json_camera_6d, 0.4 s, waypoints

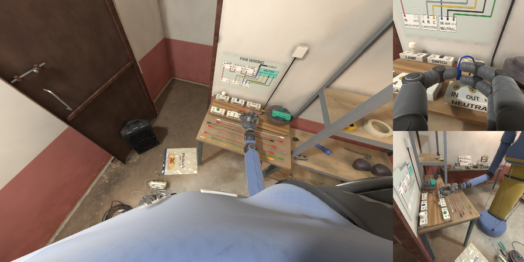R 443 -147 1112, 20 -77 61, 98 16 -13, 4, tips 0 -13 158, 15 12 160, -15 14 160. Base. Camera 1735, 0 -54 -84
{"arm": {"position": [0.443, -0.147, 1.112], "rotation": [-0.004, -0.621, -0.784, 0.979, 0.156, -0.128], "gripper": 0.004, "thumb": [0.000, -0.013, 0.158], "index": [0.015, 0.012, 0.160], "middle": [-0.015, 0.014, 0.160]}, "base": [0.000, 0.000, 0.000]}

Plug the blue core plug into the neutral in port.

{"arm": {"position": [0.442, -0.144, 1.114], "rotation": [-0.005, -0.618, -0.786, 0.978, 0.161, -0.132], "gripper": 0.000, "thumb": [0.000, -0.007, 0.155], "index": [0.015, 0.007, 0.157], "middle": [-0.015, 0.007, 0.157]}, "base": [0.000, 0.000, 0.000]}
